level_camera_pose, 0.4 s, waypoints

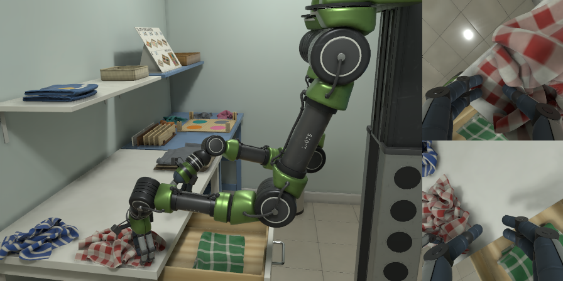R -149 545 1164, -46 88 11, 61 23 75, 30, tips 0 -24 145, 12 23 146, -12 23 147. L -225 632 972, 0 100 0, -54 0 84, 30, tips 0 24 146, 12 -23 147, -12 -23 147. Base. Camera 1451, -1 28 96, 100 3 0
R463636541454588511561523575030t500500500i500500500m500500500 L444658493500600500446500584030t500500500i500500500m500500500 B500500500

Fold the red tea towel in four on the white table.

L444659493500600500446500584017t500490497i500507498m500508498
